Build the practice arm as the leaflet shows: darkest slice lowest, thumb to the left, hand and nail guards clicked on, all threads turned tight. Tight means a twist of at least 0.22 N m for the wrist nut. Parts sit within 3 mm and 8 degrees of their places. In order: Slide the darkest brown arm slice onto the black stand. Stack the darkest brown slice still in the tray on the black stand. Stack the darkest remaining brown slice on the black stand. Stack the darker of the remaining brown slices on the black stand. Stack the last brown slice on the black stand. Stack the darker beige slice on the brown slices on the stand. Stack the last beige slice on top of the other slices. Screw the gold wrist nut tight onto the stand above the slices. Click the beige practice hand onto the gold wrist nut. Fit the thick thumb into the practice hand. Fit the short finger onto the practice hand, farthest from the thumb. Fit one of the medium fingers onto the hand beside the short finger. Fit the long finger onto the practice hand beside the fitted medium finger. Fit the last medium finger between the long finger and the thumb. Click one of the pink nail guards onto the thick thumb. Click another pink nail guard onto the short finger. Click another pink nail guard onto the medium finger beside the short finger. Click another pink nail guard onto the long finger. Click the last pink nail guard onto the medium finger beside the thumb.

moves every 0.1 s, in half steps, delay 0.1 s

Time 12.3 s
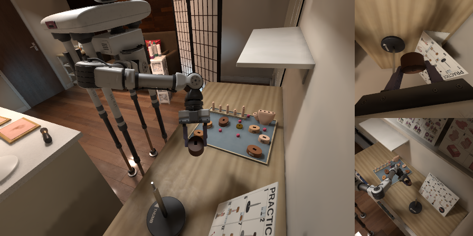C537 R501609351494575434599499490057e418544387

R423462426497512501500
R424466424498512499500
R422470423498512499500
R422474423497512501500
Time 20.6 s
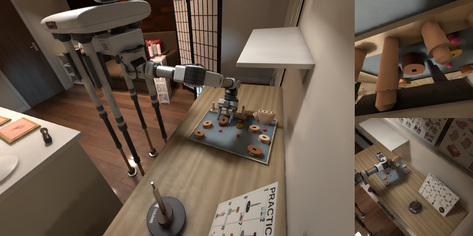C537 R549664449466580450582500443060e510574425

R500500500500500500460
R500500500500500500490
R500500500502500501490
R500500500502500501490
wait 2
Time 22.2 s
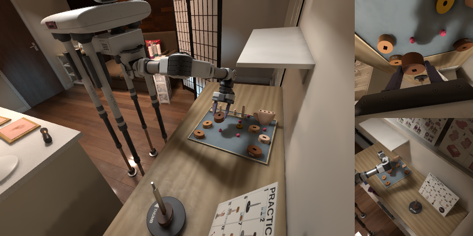C537 R538640431469580449586500448055e496555409

R446444414500494500500e414450449
R446446412500494500500
R444450411499494502500
R444452411499494502500
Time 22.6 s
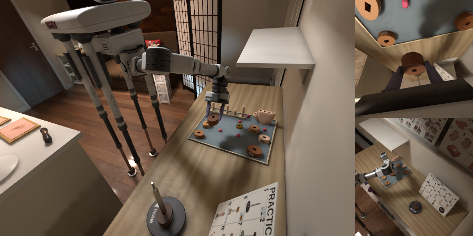C537 R527628413472581448588500452055e477544398

R444454411500494500500e400474468
R445454409500494500500e392490466
R443458408500494500500e394492474
R442458409499494502500e395502477
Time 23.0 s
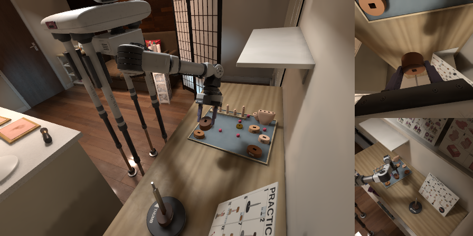C537 R515619394475581447590500457055e456537391

R441460408499494502500e397502485
R442462407e401496494
R443464405498494499500e404510496
R442464407498494499500e407512500
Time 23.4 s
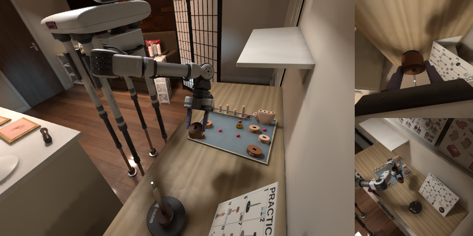C537 R503611374476581446592500460055e434537388

R440468406497494501500e413500509
R443468405499494502500e420510508
R443470405500494500500e424526506
R441474404500494500500e431520510
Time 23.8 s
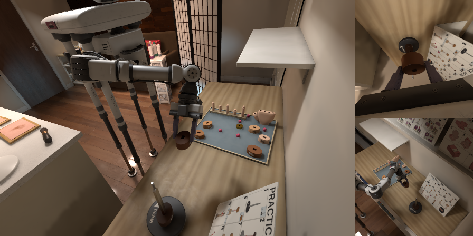C537 R490604355479581445593500465055e416539389

R439476403497494501500
R439478403497494501500
R438484405498494499500
R440490406498494499500
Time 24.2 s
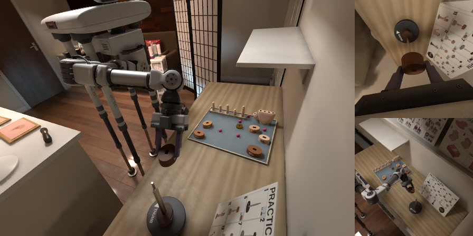C537 R478599334481580444595500469055e403541392

R448498415497494501500
R460502434499494502500
R478502463
hold
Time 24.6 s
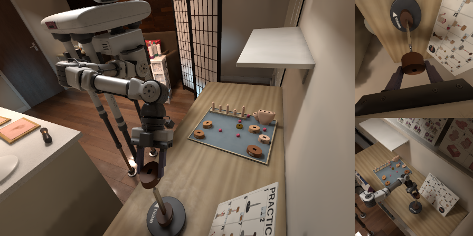C537 R467599318483580443596500473055e397543393

hold
hold
hold
hold
R502514501498502499500
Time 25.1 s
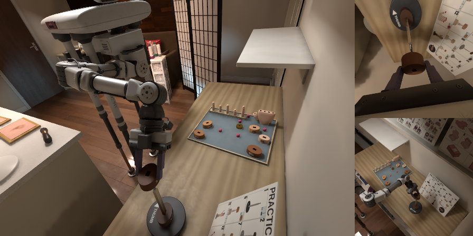C537 R467599318484580442596500473055e397543393

R501526503498504499500
R502532501498504499500
R500530500
R500546500e501528491
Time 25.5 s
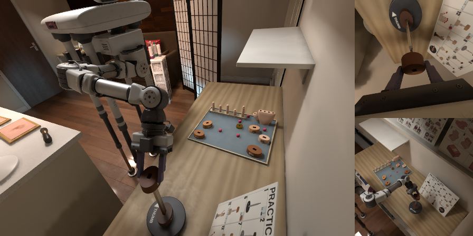C537 R467603318483580442596499471055e397545393

R500566500e500540488
R500590500
R500604500
R500610500
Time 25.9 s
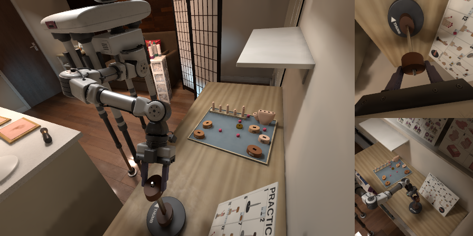C537 R467617318483580442596499470055e398552391

R500610500
R500610500
R500606500e512566491
R502588501
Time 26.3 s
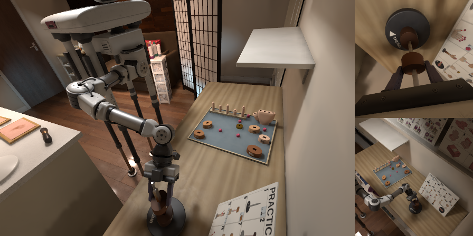C537 R467640318483580442596499471055e400564388

R500566500
R500536500
hold
hold
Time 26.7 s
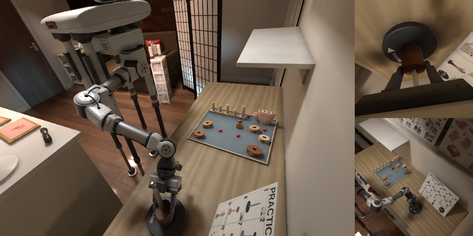C537 R467654318483579442596499471055e402573387

R500504500500500500511
hold
hold
hold
